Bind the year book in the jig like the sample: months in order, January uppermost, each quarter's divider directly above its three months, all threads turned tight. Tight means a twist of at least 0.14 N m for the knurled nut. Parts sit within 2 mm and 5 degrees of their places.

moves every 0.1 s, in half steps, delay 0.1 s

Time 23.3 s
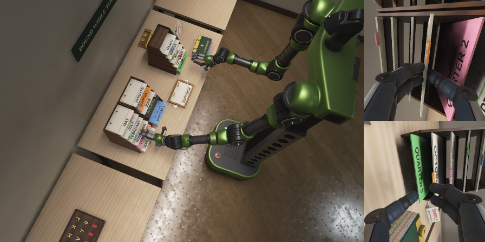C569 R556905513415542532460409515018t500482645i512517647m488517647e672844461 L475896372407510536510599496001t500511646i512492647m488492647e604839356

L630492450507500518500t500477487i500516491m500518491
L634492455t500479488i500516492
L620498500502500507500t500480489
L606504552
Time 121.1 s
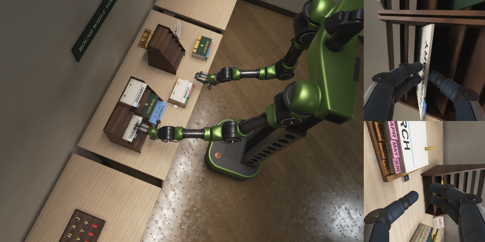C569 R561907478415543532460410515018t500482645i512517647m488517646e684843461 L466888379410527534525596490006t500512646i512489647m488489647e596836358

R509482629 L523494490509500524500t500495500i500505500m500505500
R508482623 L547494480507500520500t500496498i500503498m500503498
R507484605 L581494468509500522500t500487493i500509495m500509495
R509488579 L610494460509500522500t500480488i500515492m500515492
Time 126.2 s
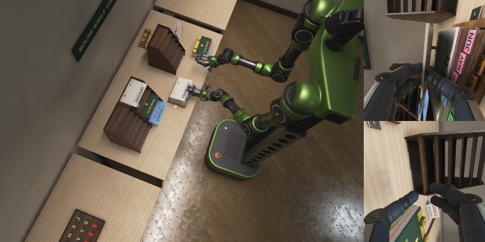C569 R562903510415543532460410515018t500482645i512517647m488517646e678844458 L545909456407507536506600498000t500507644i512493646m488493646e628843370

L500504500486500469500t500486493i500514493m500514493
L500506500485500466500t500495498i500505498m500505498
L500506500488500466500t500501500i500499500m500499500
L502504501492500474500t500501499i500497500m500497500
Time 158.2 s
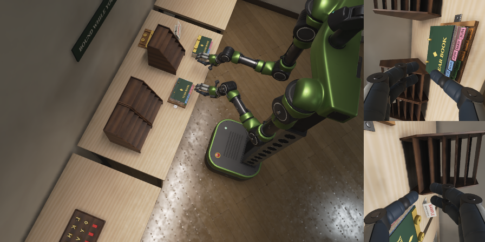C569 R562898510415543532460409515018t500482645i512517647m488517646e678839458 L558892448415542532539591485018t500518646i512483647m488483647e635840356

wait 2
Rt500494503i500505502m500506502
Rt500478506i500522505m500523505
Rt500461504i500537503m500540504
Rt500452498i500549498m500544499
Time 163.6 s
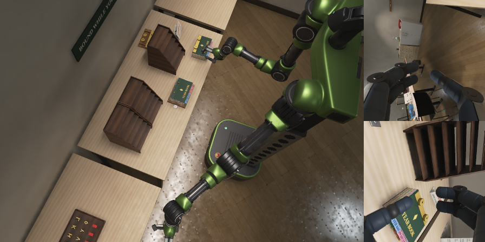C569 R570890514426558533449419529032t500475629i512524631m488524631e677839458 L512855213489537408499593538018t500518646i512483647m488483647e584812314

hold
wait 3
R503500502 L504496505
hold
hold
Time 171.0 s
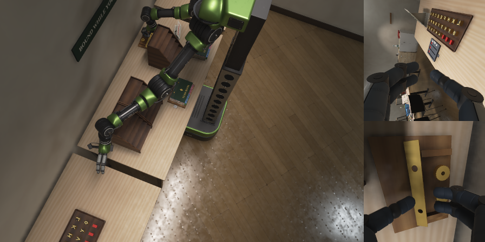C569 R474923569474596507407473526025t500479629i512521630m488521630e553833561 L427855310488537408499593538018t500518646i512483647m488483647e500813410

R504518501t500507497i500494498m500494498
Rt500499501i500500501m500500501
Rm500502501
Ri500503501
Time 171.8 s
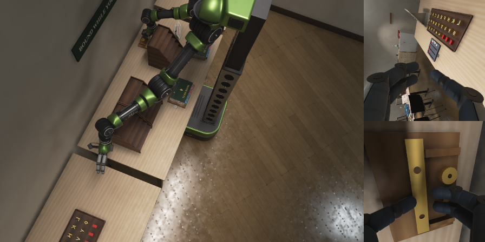C569 R474927569474596507407473526022t500480629i512519630m488519631e551832561 L427855310488537408499593538018t500518646i512483647m488483647e500813410

R500500503
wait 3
R504486501501502498500t500490500i500508500m500508500
R509474502499502494500t500479505i500517505m500517505
R517470500495502484500t500473515i500520514m500520514
R526472499492502474500t500483514i500514513m500514513
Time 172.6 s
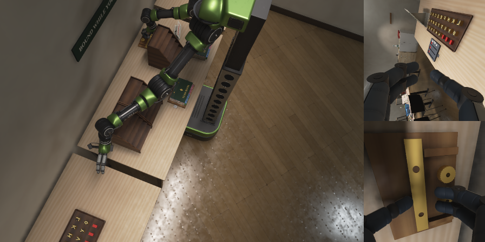C569 R474925569475596508407474527037t500471631i512525631m488525632e551833561 L427855310488537408499593538018t500518646i512483647m488483647e500813410

R532476501488502466500t500493510
R534480501488502463500i500505505m500505505
R530484500490502467500i500504503m500504503
R524488501492502474500
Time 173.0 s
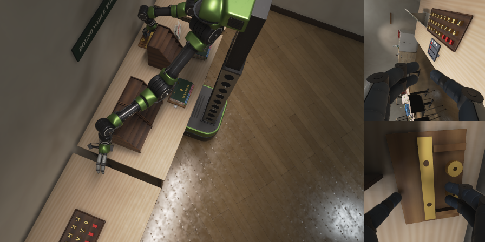C569 R478922569489599503405488528068t500454645i512540644m488540644e546830562 L427855310488537408499593538018t500518646i512483647m488483647e500813410

R516492502495502484500m500501500
hold
hold
hold
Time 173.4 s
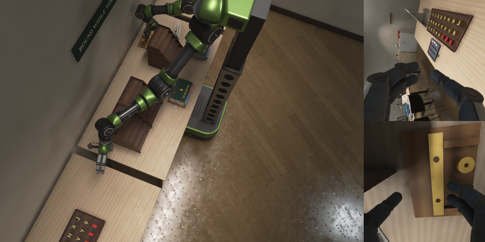C569 R482920569503600499405504530072t500455646i512544647m488544647e541828564 L427855310488537408499593538018t500518646i512483647m488483647e500813410

hold
hold
R503506500
R503514500
R503518500
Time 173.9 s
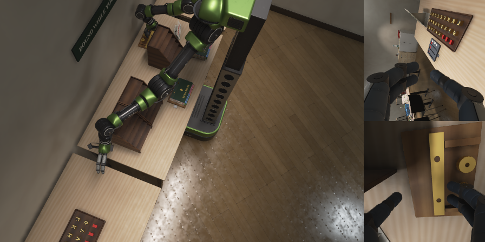C569 R482920569504600499405504530072t500455646i512544647m488544646e541827564 L427855310488537408499593538018t500518646i512483647m488483647e500813410

R504520501
R507514500
R514506501
R521502498
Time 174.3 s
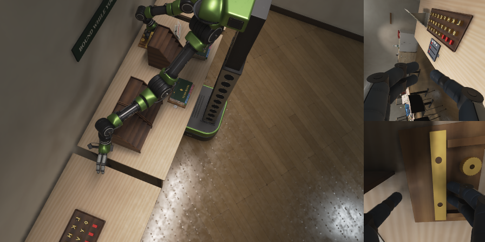C569 R482923569504600499405504530072t500455646i512544647m488544646e539826564 L427855310488537408499593538018t500518646i512483647m488483647e500813410

R524498498
R524498498
R524500498
R522500497
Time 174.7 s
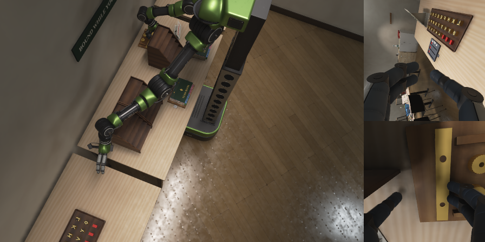C569 R486924568504600499405504530072t500455646i512544647m488544646e543829563 L427855310488537408499593538018t500518646i512483647m488483647e500813410

R522500497
hold
R510500500
hold
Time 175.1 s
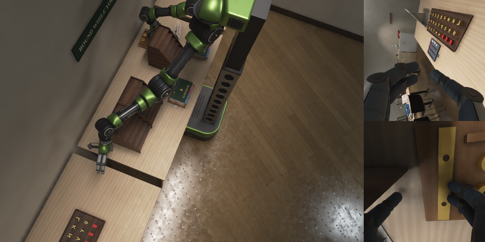C569 R489924568503600499405504530072t500455646i512545647m488544646e547831563 L427855310488537408499593538018t500518646i512483647m488483647e500813410

hold
Ri500498500
hold
R506500502
R510500500
R513500500
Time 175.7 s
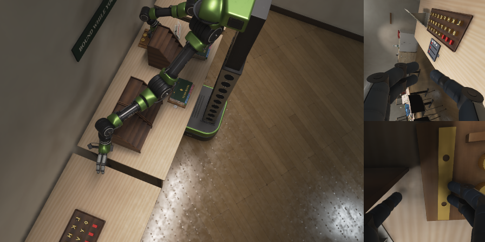C569 R489924568503600499405504530072t500455646i512545647m488544646e548831563 L427855310488537408499593538018t500518646i512483647m488483647e500813410

R510498500i500497500
R500494500t500508490i500491490m500491489
R489488502t500512484i500488484m500488484
R477486500500502503500t500511485i500489486m500489486
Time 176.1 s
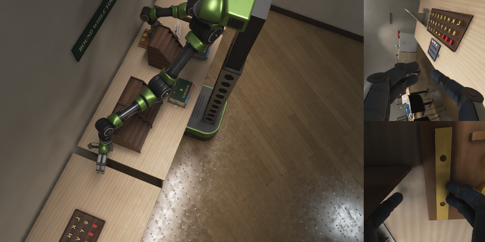C569 R490923568504600499405504530061t500459642i512538642m488538642e549832562 L427855310488537408499593538018t500518646i512483647m488483647e500813410

R467490500502504504500t500510491i500491492m500490492
R461494498502506507500t500511497i500490497m500490498
R460498500502506507500t500502499i500499499m500499499
R470500500501506506500t500508497i500494498m500494498
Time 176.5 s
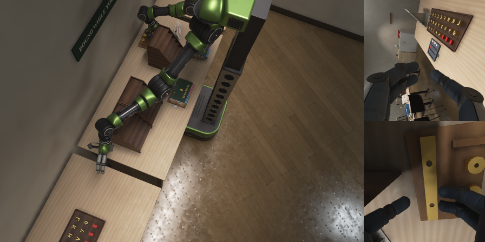C569 R484922567501600500405501532035t500473630i512526631m488525631e545830563 L427855310488537408499593538018t500518646i512483647m488483647e500813410

Rt500501500i500499500m500499500
Rt500508497i500494498m500494498
Rt500501501i500498501m500498501
Rt500504498i500497499m500497499
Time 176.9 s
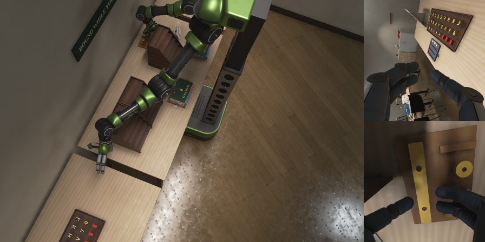C569 R481922567500600500406500534030t500476628i512524630m488523630e542828563 L427855310488537408499593538018t500518646i512483647m488483647e500813410

Rt500498502i500501501m500501501
R502498501i500500501m500500501
Rt500498502
R502500501
R504512501500498500500
R507524500500496500500
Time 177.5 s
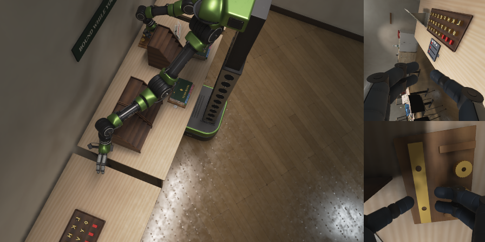C569 R481922567500600500406500534028t500477630i512522631m488522631e541828563 L427855310488537408499593538018t500518646i512483647m488483647e500813410

R507532500
R506534499
R503524500500498500500
hold
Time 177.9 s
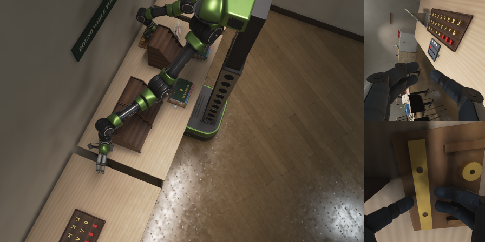C569 R481927567500600500405500532028t500477630i512522631m488522631e538826563 L427855310488537408499593538018t500518646i512483647m488483647e500813410

hold
hold
hold
hold
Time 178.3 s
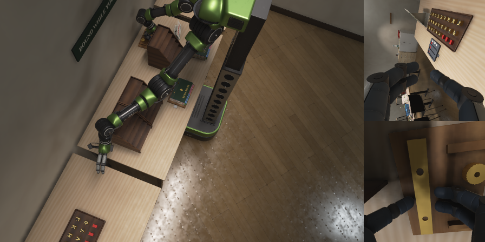C569 R481928567500600500405500532028t500477629i512522631m488522631e536825564 L427855309488537408499593538018t500518646i512483647m488483647e500813410

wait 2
Rt500505500i500495500m500495500
hold
R504498501i500495500m500495500
Rt500504501i500495500m500495500
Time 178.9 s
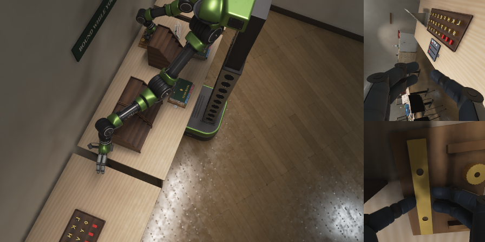C569 R481928567500600500405500532020t500481629i512518631m488518631e536825564 L427855310488537408499593538018t500518646i512483647m488483647e500813410

Rt500504501i500495500m500495500
Rt500505500i500495500m500495500
Rt500503500i500495500m500499500
Rt500501499i500499499m500499499
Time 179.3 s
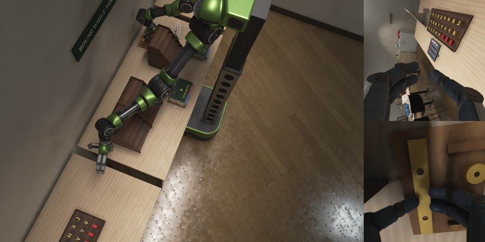C569 R481928567500600500405500532012t500485630i512514631m488514631e537825563 L427855310488537408499593538018t500518646i512483647m488483647e500813410

Rt500503498i500497498m500497498
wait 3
R503492502
R503484502
R501468506502502501500
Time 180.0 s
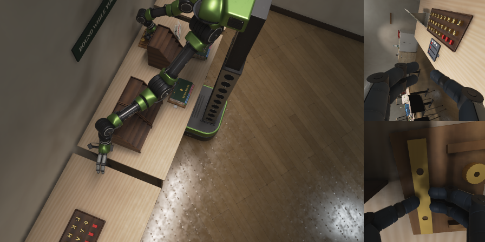C569 R481928567500600500405500532012t500485629i512514631m488514631e537825563 L427855310488537408499593538018t500518646i512483647m488483647e500813410

R496454509505504504500
R480446520516510512500
R461444526527516520500
R436438502530516527500
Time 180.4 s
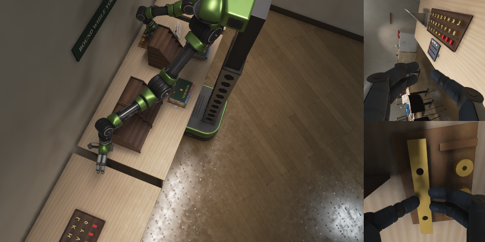C569 R480922569498600503406497534012t500485629i512514631m488514631e542828563 L427855310488537408499593538018t500518646i512483647m488483647e500813410

R420430467526512529500
R411424431515508526500
R415424407506504525500
R424426391500498520500
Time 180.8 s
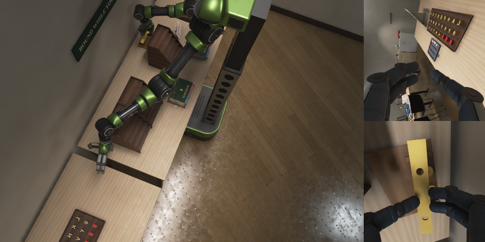C569 R467911566483597519411477539012t500485629i512514631m488514631e544830559 L427855310488537408499593538018t500518646i512483647m488483647e500813410

R436428382497496518500
R448430376494494515500
R457432370491494516500
R471436366490494513500
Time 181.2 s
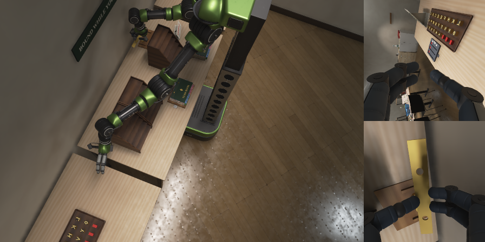C569 R455899546473595518414468539012t500485629i512514631m488514631e540827552 L427855309488537408499593538018t500518646i512483647m488483647e500813410

R480440360490494510500
R495446359490494507500
R510454360491494506500
R530464360490494503500
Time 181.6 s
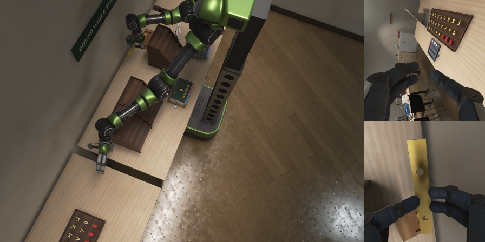C569 R451890526467593513414465537012t500485629i512514631m488514631e538825544 L427855310488537408499593538018t500518646i512483647m488483647e500813410

R547474360490494500500
R568490369492496497500
R584504381494496495500
R600522393496498489500
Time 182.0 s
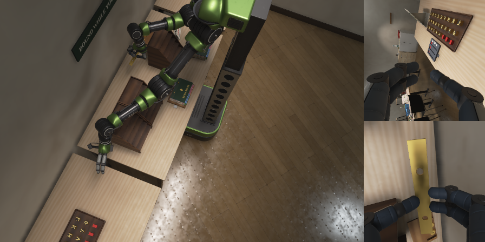C569 R457884499466594507413466536012t500485629i512514631m488514631e541825537 L427855309488537408499593538018t500518646i512483647m488483647e500813410

R612532404495498486500
R621540411495498484500
R627542417495498484500
R631544425494498481500
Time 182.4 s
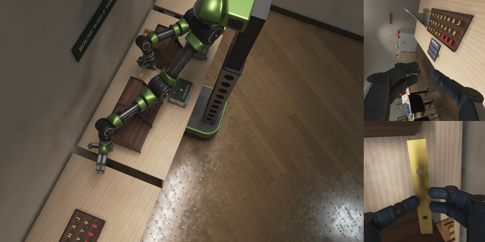C569 R475889482472596504411472536012t500485629i512514631m488514631e548828532 L427855309488537408499593538018t500518646i512483647m488483647e500813410

R634546431496498479500
R638546439495498476500
R639546444495498476500
R640546453496500475500
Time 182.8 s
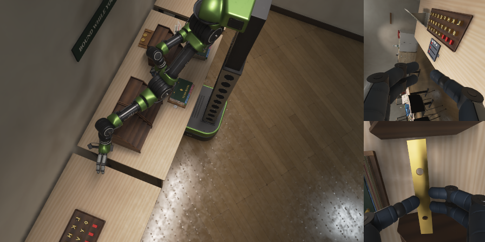C569 R497897469483599502408483536012t500485629i512514631m488514631e556831531 L427855310488537408499593538018t500518646i512483647m488483647e500813410

R636544459496500475500
R610544473497500480500
R575540483498500486500
R540530493
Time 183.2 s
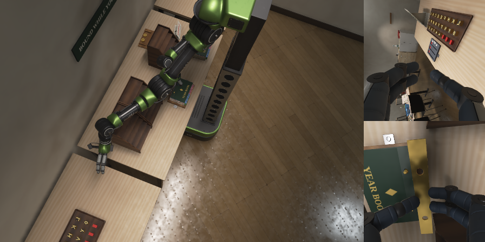C569 R520905462497600501407497536012t500485629i512514631m488514631e563833531 L427855310488537408499593538018t500518646i512483647m488483647e500813410

hold
hold
hold
hold
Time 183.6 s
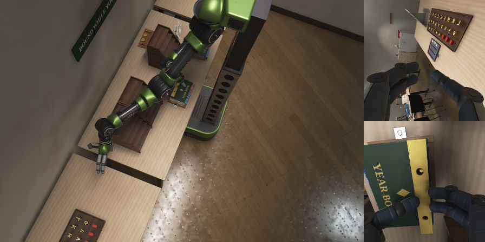C569 R525909461500600501407500536012t500485629i512514631m488514631e564833531 L427855310488537408499593538018t500518646i512483647m488483647e500813410

R502502504
R502506507
R501508506
R502508504
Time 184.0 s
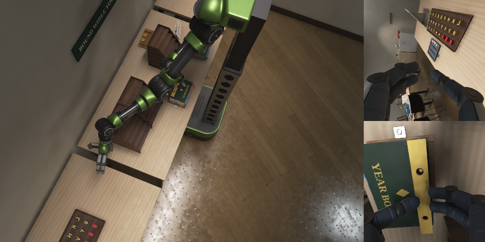C569 R525910462500600500407500536012t500485629i512514631m488514631e564833531 L427855310488537408499593538018t500518646i512483647m488483647e500813410

R502510501
R502512501
R502512501
R503510502
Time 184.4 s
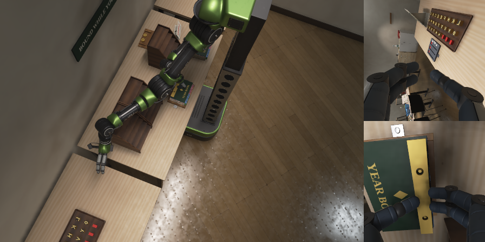C569 R524912462500600500407500536012t500485629i512514631m488514631e563833531 L427855310488537408499593538018t500518646i512483647m488483647e500813410

R503510502
R503510502
hold
hold
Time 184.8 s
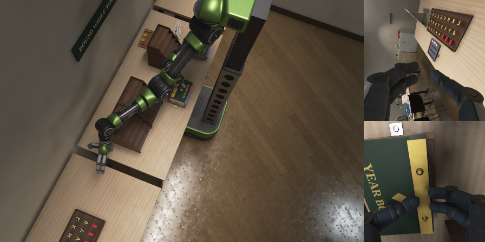C569 R524914462500600500407500536012t500485629i512514631m488514631e563833530 L427855310488537408499593538018t500518646i512483647m488483647e500813410

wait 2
Rt500502499i500498499m500499500
Rt500501500i500499500m500499500
Rt500498500i500502500m500502500
R502496501t500497500i500503500m500503500
R503484502t500495500i500506500m500505500
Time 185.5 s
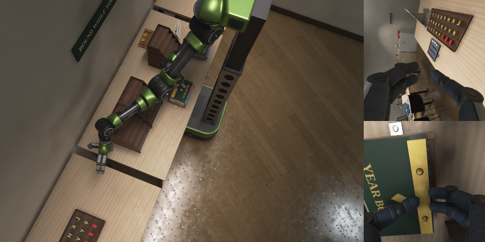C569 R524914462500600500407500536012t500485629i512514631m488514631e563833530 L427855310488537408499593538018t500518646i512483647m488483647e500813410

R503470502t500490500i500510500m500510500
R503460502t500492500
R503458502i500506499
R503468502
